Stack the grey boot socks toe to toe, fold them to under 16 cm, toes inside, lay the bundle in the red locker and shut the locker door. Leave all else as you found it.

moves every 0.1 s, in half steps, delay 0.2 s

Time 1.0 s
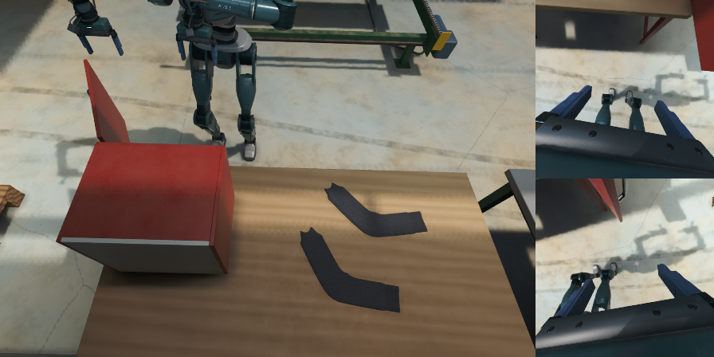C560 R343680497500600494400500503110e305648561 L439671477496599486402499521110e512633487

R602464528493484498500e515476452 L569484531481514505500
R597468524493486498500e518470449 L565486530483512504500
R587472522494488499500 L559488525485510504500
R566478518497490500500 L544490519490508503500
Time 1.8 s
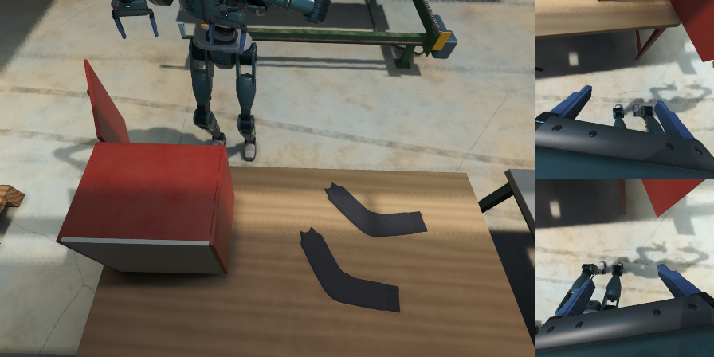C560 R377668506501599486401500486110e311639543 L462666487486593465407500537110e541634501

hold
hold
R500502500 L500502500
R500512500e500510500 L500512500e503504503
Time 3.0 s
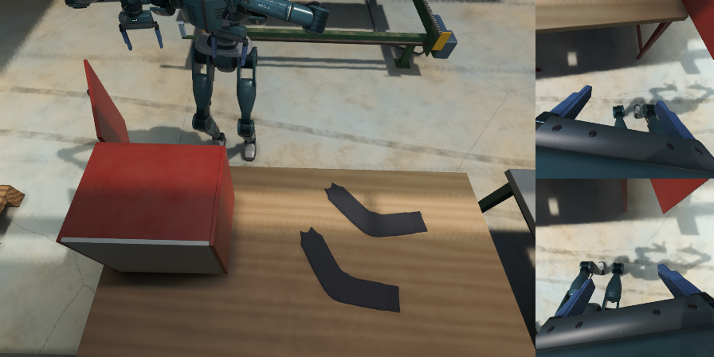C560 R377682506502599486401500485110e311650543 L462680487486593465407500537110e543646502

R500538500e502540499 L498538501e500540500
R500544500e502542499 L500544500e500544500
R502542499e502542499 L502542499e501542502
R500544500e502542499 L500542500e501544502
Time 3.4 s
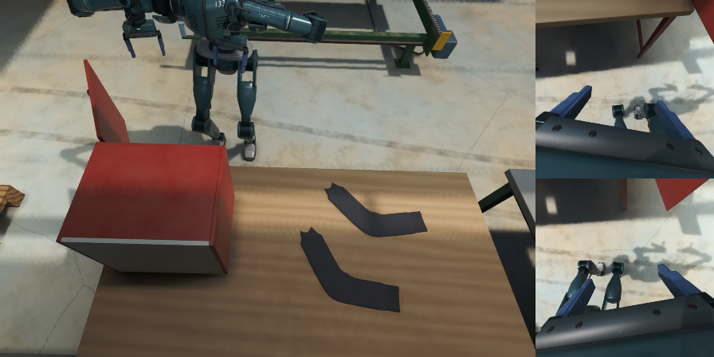C560 R377690506502599487401500485110e311659543 L462689487486593465407500537110e543654502

R500544500e500544500 L500544500e500546500
R500544500e500544500 L500544500e500544500
R500542500e500544500 L500544500e500544500
R500542500e500544500 L500544500e500544500
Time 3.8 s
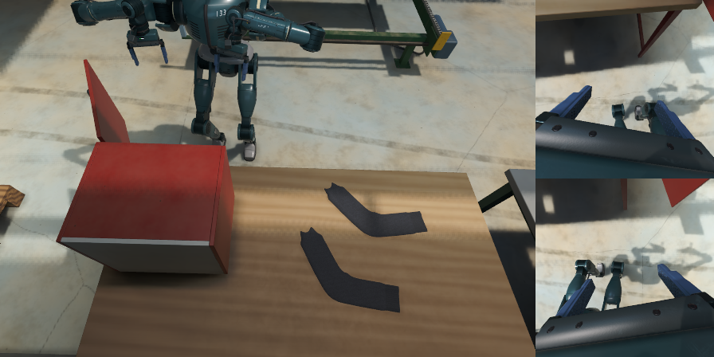C560 R377700506502599487401500485110e311668543 L462698487486593465407500537110e543664502

R500544500e500546500 L500546500e500546500
R500544500e502546499 L500544500e500544500
R500538500e502542499 L500536500e500540500
R500526500e502532499 L500524500e498532501
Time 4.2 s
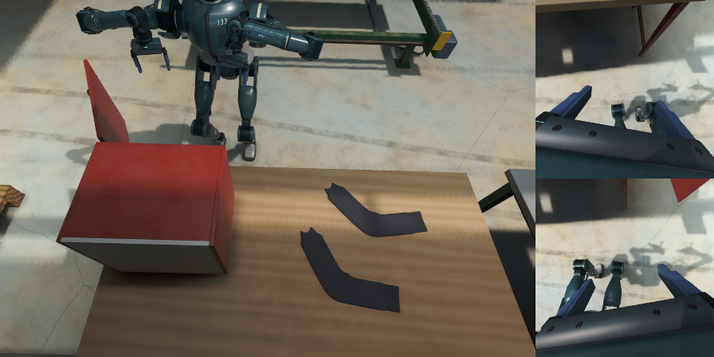C560 R377709506502599486401500485110e311678543 L462708487486593465407500537110e543673502

R500512500 L500512500
hold
hold
hold
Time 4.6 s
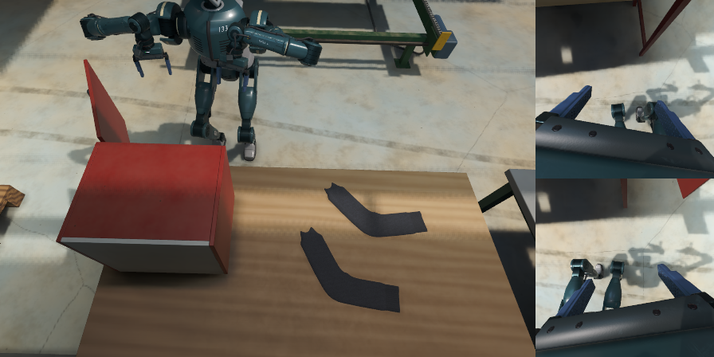C560 R377714506502599486401500485110e312684542 L462712487486593465407500537110e542680502

hold
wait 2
B501502500
B503504500
B504507501
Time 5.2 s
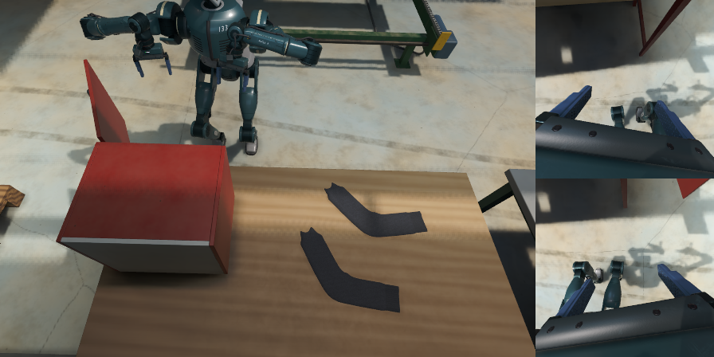C560 R377714506502599486401500485110e312684542 L462712487486593465407500537110e543679502

B505509501
B507510501
B508512500
B509514501
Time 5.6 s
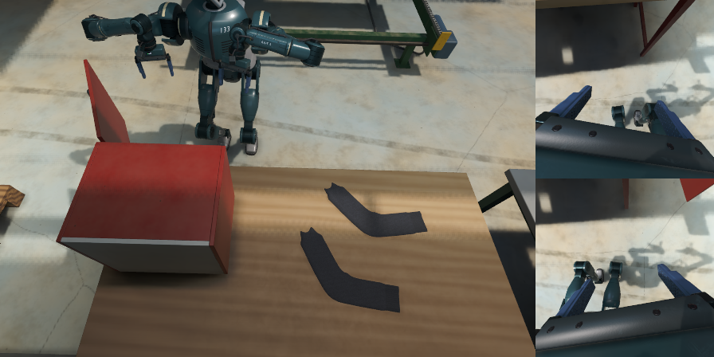C560 R380714504502599486401500485110e314684540 L465712485486593465407500537110e545679501

B510516501
B512518501
B513520501
B514522502
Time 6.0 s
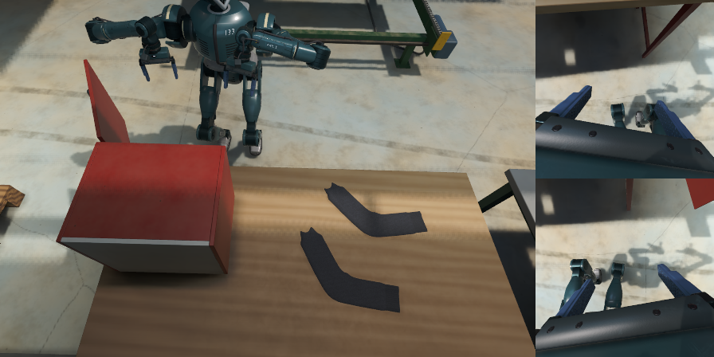C560 R386714499502599486401500485110e319684536 L471712480486593465407500536110e550679496

B515524502
B516526502
B518527502
B519528502
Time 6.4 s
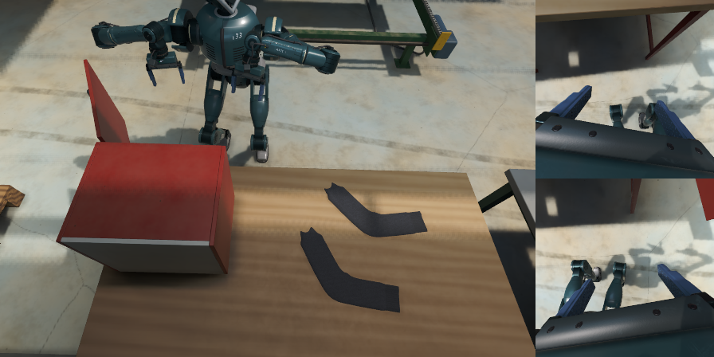C560 R395714492502599486401500484110e328684528 L480712473487593465407500536110e559679490

B519530502
B520532502
B521533502
B522534502
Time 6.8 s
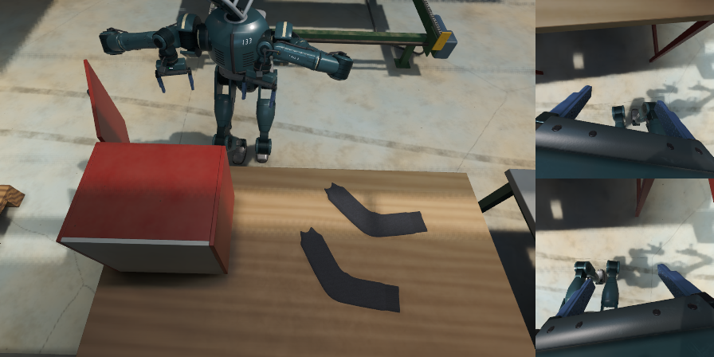C560 R407714482503599487401500484110e339684518 L492712464487593465406500535110e571679482

B523536502
B523537503
B524537503
B525538503
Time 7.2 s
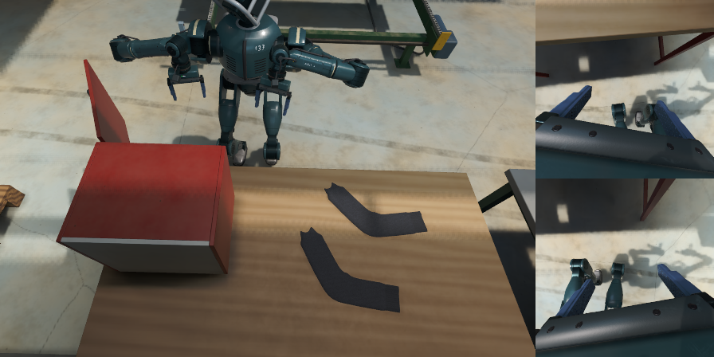C560 R421714471503599486401500483110e353684507 L506712453487593465406500535110e585679471

B525539502
B525540503
B526541503
B526541503
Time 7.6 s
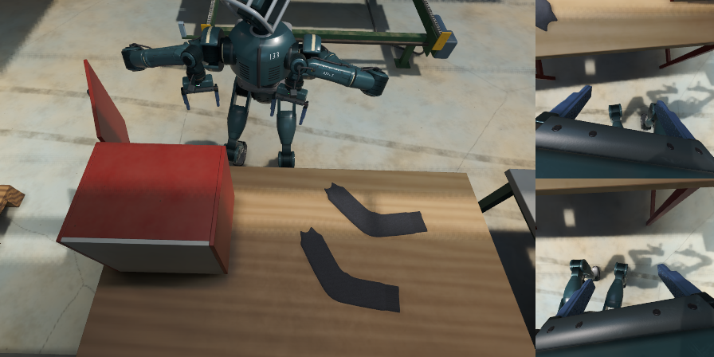C560 R437714458503599487402500482110e368684494 L522712442487593465406500534110e600679460

B526541502
B526541503
B527542503
B527542503
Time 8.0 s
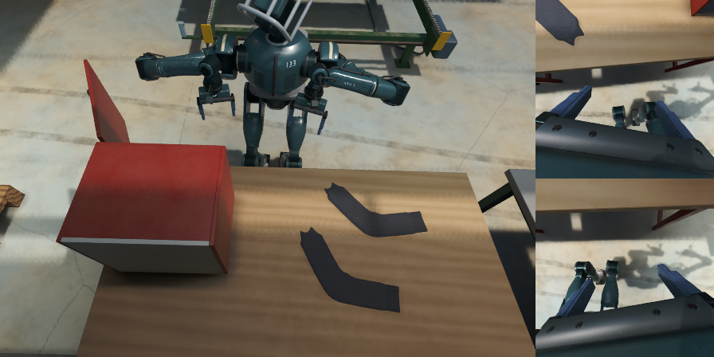C560 R454714445503599487402500481110e385684481 L539712429488593465406500533110e617679449

B527543503
B527542503
B527542503
B527541503
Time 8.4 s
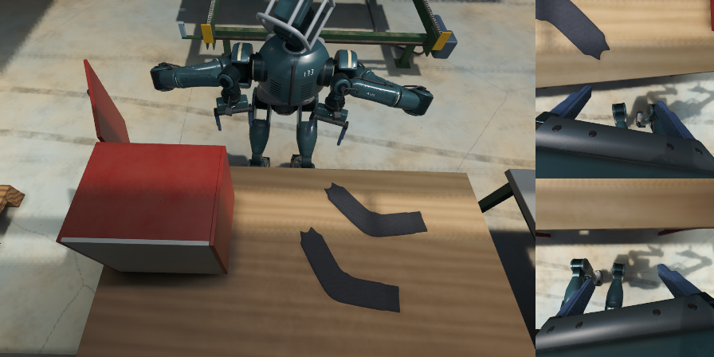C560 R471714432503599487402500481110e402684467 L557712417488593465405500532110e634679437

B526541503
B526541503
B526540502
B526540502
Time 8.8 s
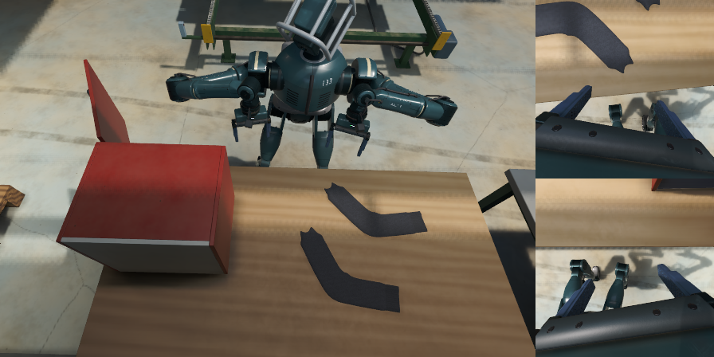C560 R489714419503599487402500480110e419684453 L574712404488593465405500531110e652679425

B525539503
B524538503
B523536503
L498500501 B522535502
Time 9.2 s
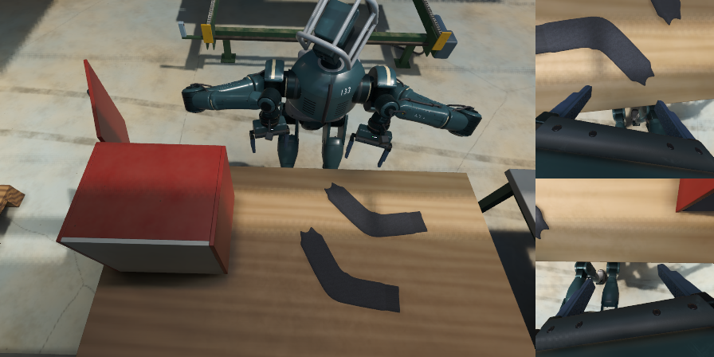C560 R505714406503599487402500479110e435684440 L591712393488593465405500531110e668679414

B522534502
B521533502
B521532502
B519530502
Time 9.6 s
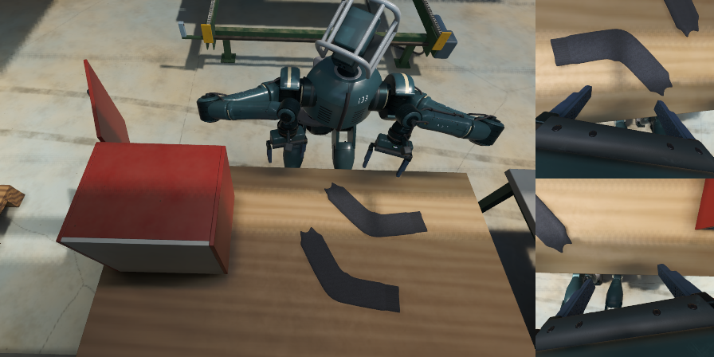C560 R520714396503599487402500478110e450684429 L606712383489593464405500530110e683679405

B518529502
B517528502
B517526502
B516524502
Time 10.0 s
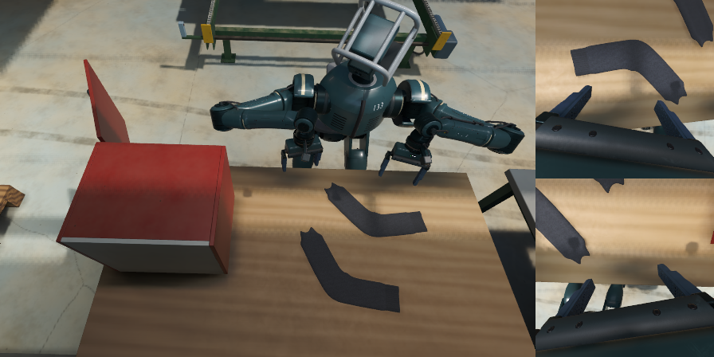C560 R532714387503599487403500478110e463684419 L618712375489593464404500530110e696679396

B514522502
B513520501
B512518501
B510516501
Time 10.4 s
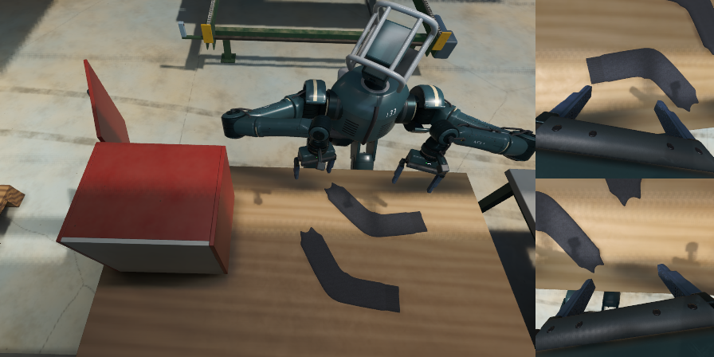C560 R543714380503599487403500477110e473684411 L629712368489593464404500529110e707679390

B509515501
B508513501
B507510501
B505508501
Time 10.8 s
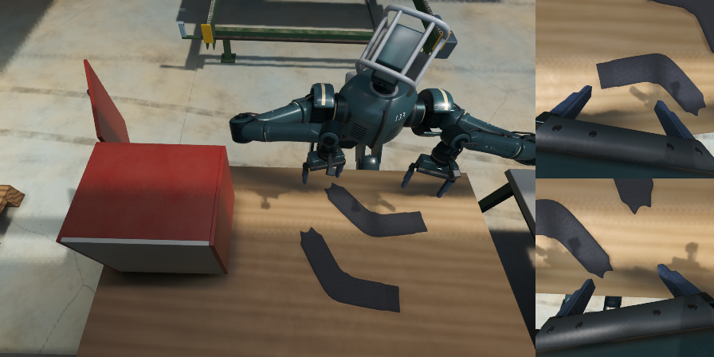C560 R549714375503599487403500477110e480684406 L636712363489593464404500529110e714679385

B504506500
B503505500
hold
hold
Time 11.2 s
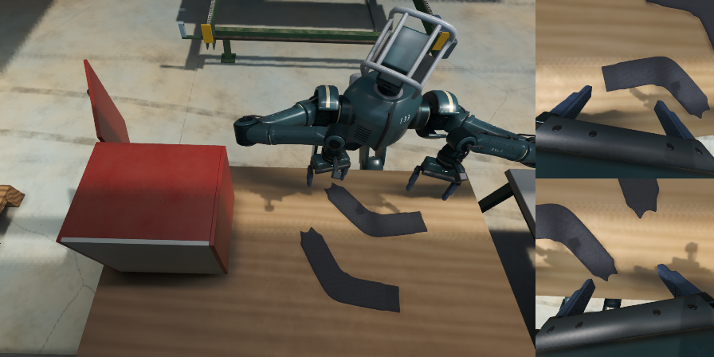C560 R553714373503599487403500477110e484684403 L639712361489593464404500529110e717679383

hold
hold
hold
R499504493500498500460 L496502488500500500460
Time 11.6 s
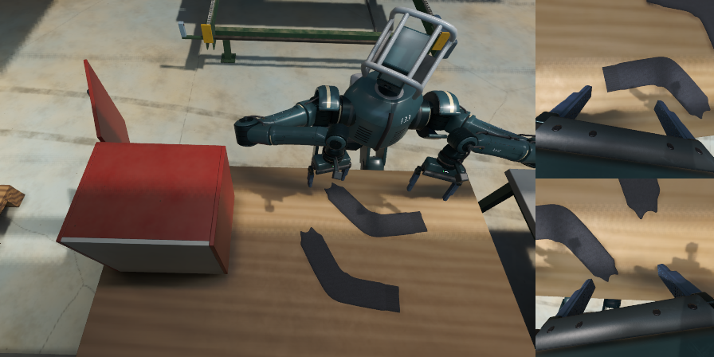C560 R553714373503599487403500477110e485684403 L639712361489593464404500529110e718679383

R496508483500498500460 L489506473500498500460
R491514466499496498460 L476514448500498500460
R488520453497494500460 L465520425497496500460
R485526440497492500460 L458524403497496500460
